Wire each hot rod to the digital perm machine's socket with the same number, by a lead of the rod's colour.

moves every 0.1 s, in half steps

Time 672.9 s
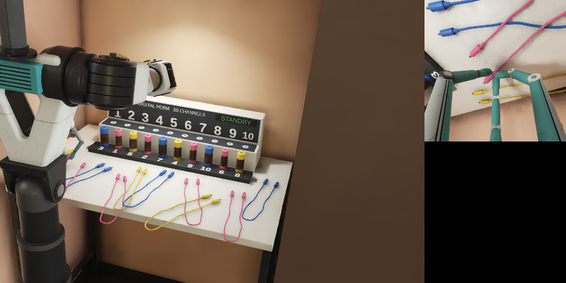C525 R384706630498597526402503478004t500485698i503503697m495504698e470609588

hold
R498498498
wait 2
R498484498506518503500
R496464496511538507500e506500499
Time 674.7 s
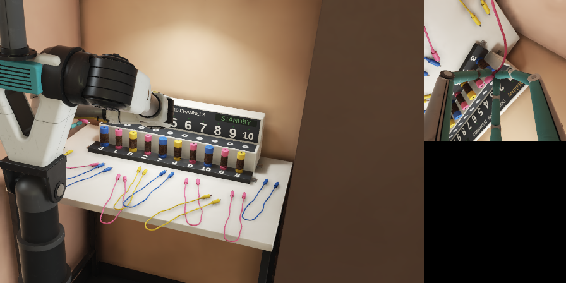C525 R396673649518563576517422560004t500486697i503503697m496505698e471634577

R557496587569574590500e508572449
R557496589570568592500e504566448
R559496589572560597500e500560450
R557498589572554599500e487566445
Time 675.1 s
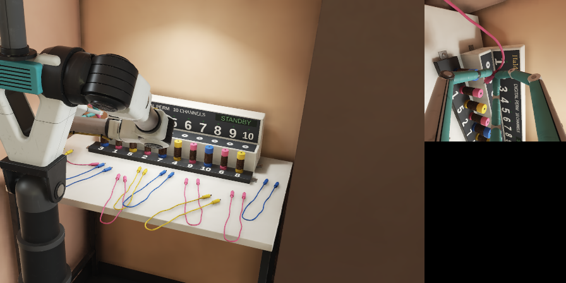C525 R406671665525542587574433511004t500486697i503503697m496505698e471646568

R551506587568542594500e466580431
R543518582561532582500e442584425
R536532573542520554500e437568436
R527540563e441542459
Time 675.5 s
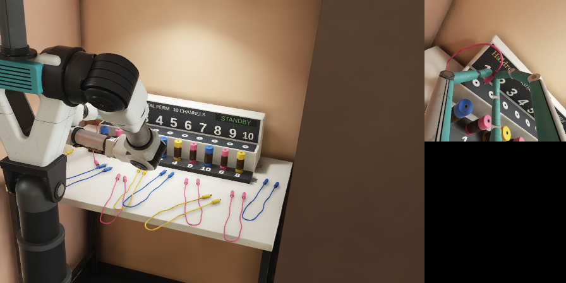C525 R415672680529523593595479476004t500486697i503503697m496505698e464659557

R518536550e458522480
R509530535t500523491i475484486m528482484e471510491
Rt500517494i482488490m521485489
R499506506
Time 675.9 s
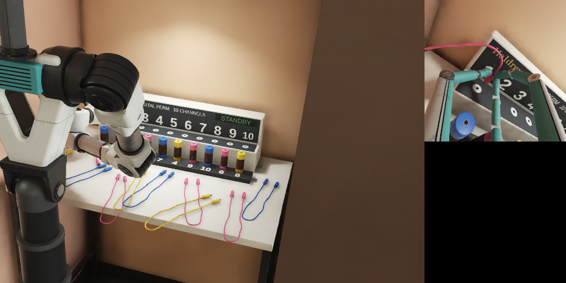C525 R417678687530521593595483474004t500486697i503503697m495505698e457661554

Rt500518494
hold
hold
hold
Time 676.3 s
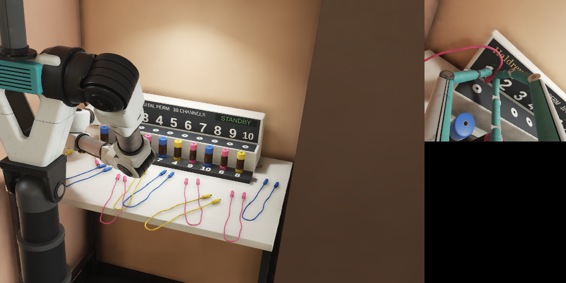C525 R418678687529521593595483474004t500486698i503503697m495505698e457662554

hold
hold
hold
hold
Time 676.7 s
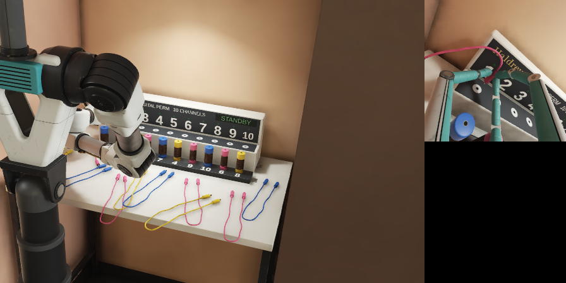C525 R418678687529521593595483474004t500486698i503503697m495505698e457661554

hold
hold
hold
hold
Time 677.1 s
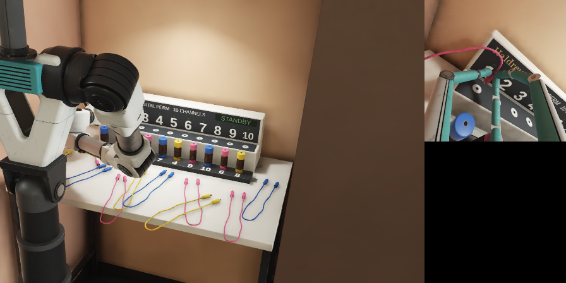C525 R418678687529521593595483474004t500486698i503503697m495505698e457661554

R496504500
R496510500500500502500
R494518499e485508491
R494524499500500504500e475514482
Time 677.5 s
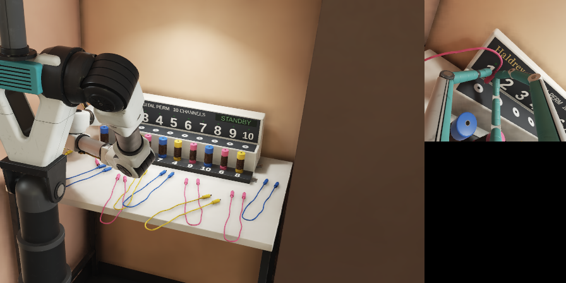C525 R417679688529521593595483474004t500486698i503503697m495505698e457662554

R494526499e470516477
R494526497e470516477
R498522498e474514480
R498522498e476512480
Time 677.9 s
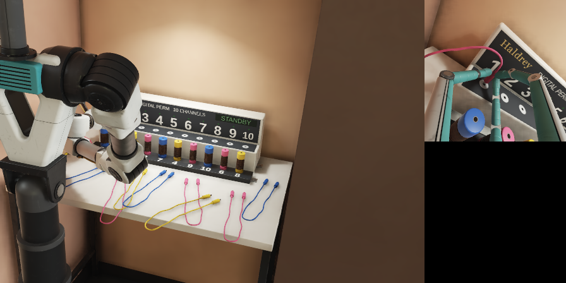C525 R417684688529522593595485474005t500486698i503504697m495505698e452665550

R498516498e479510486
R498516498t500521492i477485488m524483486e485506489
R500512500498500500500t500524490i473483485m527481484e491504493
Rt500527489i470482483m529479482
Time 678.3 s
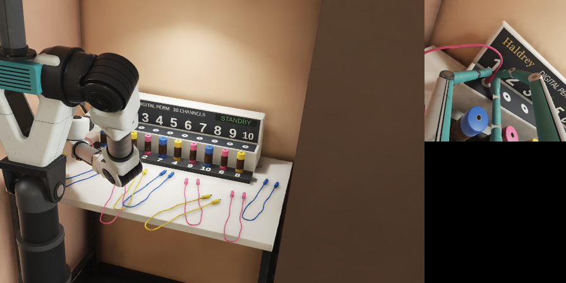C525 R417685688529521593595485474004t500486697i505503697m497505697e449666548

Rm530480481
hold
hold
R506512497t500534485i461477475m538475474
R508516497t500535484i459476473m540473472e499506492
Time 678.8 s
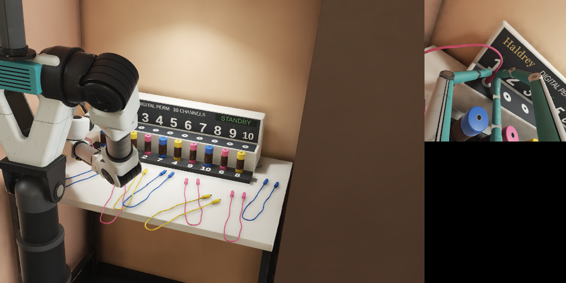C525 R417685688529522593595485474004t500486697i505503697m498505697e448666548

R508520497t500536483i458476472m540473471e493508487
R508524497i458476472e485508485
R506522499e481506484
R504524498e481506486
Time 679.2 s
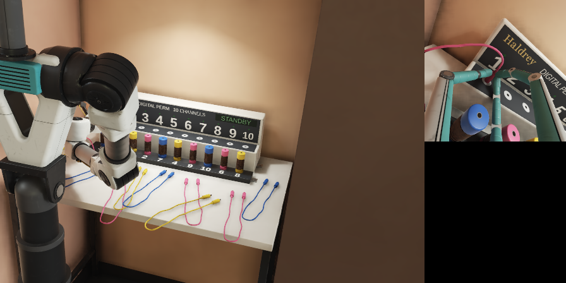C525 R417686688528521594596485474003t500487697i505503697m498505697e446667546

R504524496e487506489
Re493504493
hold
R506522499
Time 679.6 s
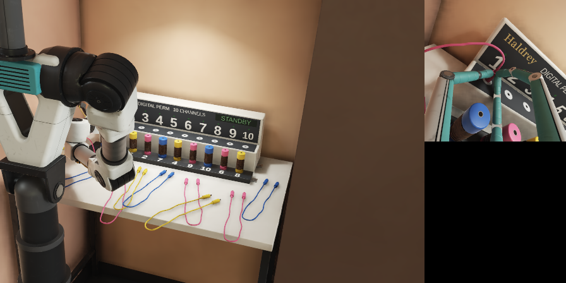C525 R417687687528521594596485474003t500490695i507503697m500506697e445668544

Rt500531486m537473472
hold
hold
R506508501t500529488i459477474m534474475
R506500501t500522492i469483483m526481483
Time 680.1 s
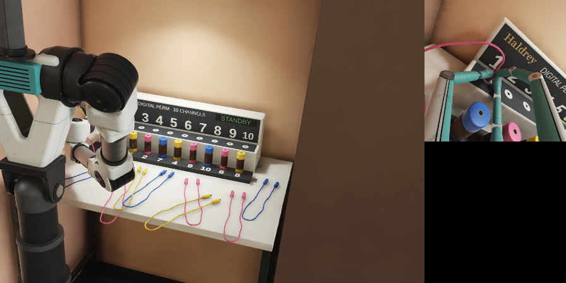C525 R417687687528521594596486474003t500489695i507503697m500505697e445668544

R506498501t500508498i489494496m509493496
Rt500500499i500501500m500501500
Rt500499500i501501500m499501500
Rt500498500i501501500m499502500
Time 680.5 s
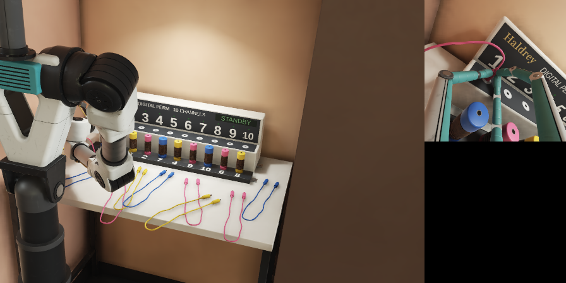C525 R418687687529522593595485474006t500487695i509504698m498506698e444668544

Rt500498500i502501500m499502499
hold
Rm499501500
R500498500t500499500m498501500
R497494492
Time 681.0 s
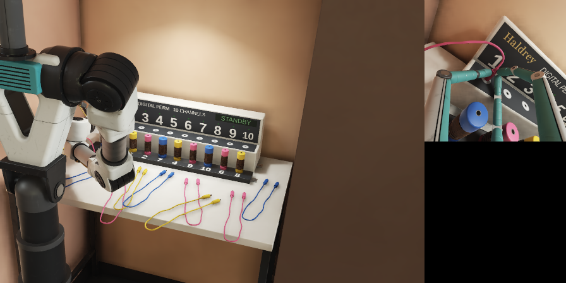C525 R418687687529522593595485474010t500486695i511505698m499507697e445668544

R494490481t500499501i500501500m496501501
R487482463
R479472440t500498501i504503500m494501501
R468462407t500496502i505503501m490503501
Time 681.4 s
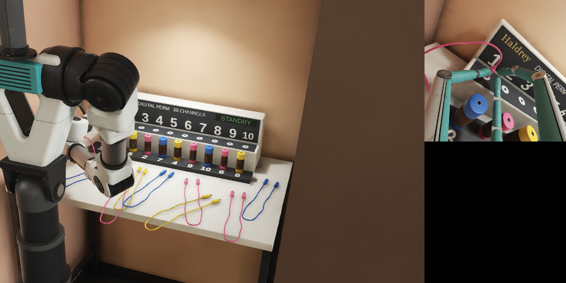C525 R416684681529523593595485474015t500484696i513507698m493508698e445670540

R460456378498500500500t500496502i505503501m490502501e495538413
R454454356484500505500t500498502i503502501m493501501e478536402
R453452343467500509500e452528402
R453450341453502514500t500500501m498500501e425514413
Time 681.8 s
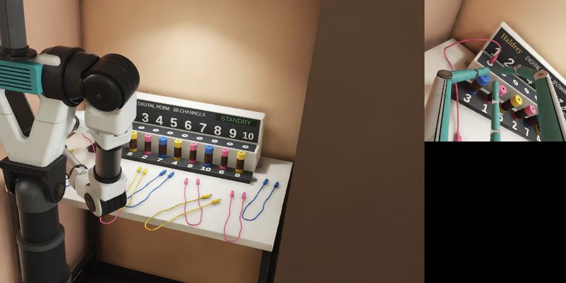C525 R409677657527534590596485476025t500481699i516509699m484510699e442676524

R455454348444502517500i501501500e432502450
R461464374448502516500e457494488
R470476407459500511500e481494514
R483488446475500506500e492494517
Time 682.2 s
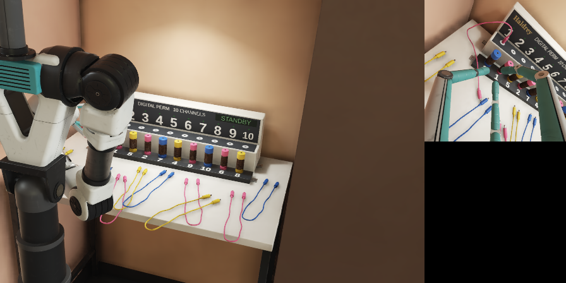C525 R403674637524557579597488480027t500480699i517510699m483510699e433677518

R490492473
hold
hold
R498498500
hold
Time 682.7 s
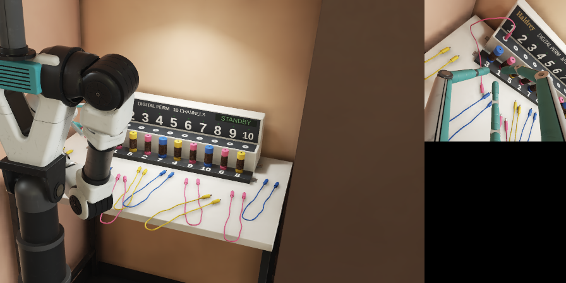C525 R402673634523561576597488480027t500480699i517510699m483510699e433676519

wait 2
R498498500498498498500
R496500502499492494500
R492500503497484490500
R488500505495476484500e529502519
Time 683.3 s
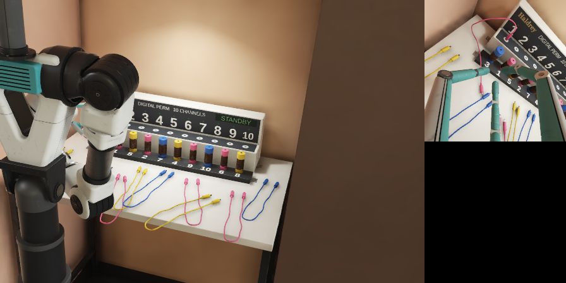C525 R402673634522561576598485484027t500480699i517510699m483510699e434676520

R485500507492466475500e540500528
R481502510491456467500e551498535
R481506510489446461500e561494539
R479508508488438455500e570492544
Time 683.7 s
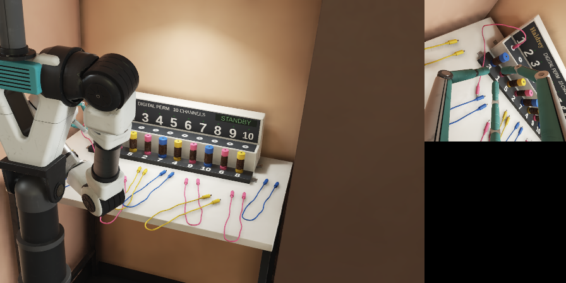C525 R399674636515562577595468507027t500480699i517510699m483510699e441676525

R481512506486430449500e578488549
R484516505485424440500e586482552
R490522501485418437500e594476554
R494528496484414430500e600468557
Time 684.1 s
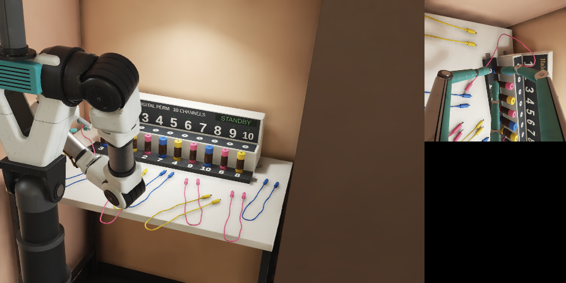C525 R396676637505565576573446541027t500480699i517510699m483510699e455673533

R503534488484410428500
R513538483482406424500
R526542478480404424500
R536544473480404424500
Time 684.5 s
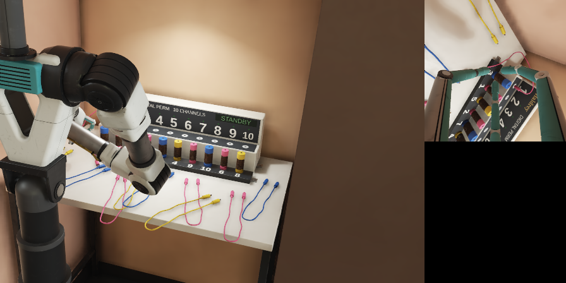C525 R397684634494573568506432573027t500480699i517510699m483510699e472666543

R549544468478406428500
R559544465478408432500
R568542462475410436500
R574540458475414440500
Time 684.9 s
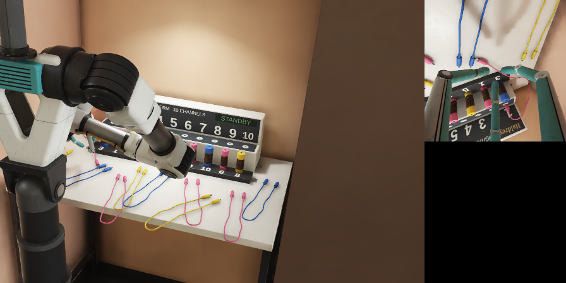C525 R406692628493583555442452566027t500480699i517510699m483510699e490656549

R576534456475418446500
R576530454474426452500
R574524454474432458500e571430514
R570520456475440464500e561434511
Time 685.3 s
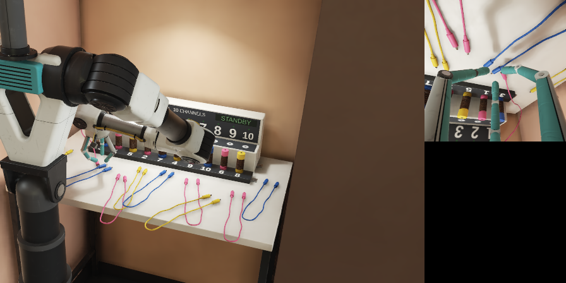C525 R420699620498591540408482536027t500480699i517510699m483510699e503644552

R564514461476448470500
R555510465480456476500
R545506470483466483500
R534504477487474487500
